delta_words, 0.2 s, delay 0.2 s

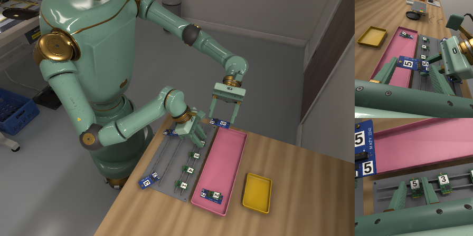R 92 705 522, 54 82 -19, -35 1 -94, 33. L 159 622 559, -32 47 -82, -93 0 36, 69. Camera 732, 0 74 67, 100 0 0

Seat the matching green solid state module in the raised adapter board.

R down 4 tipaway 0 L right 0 close 12
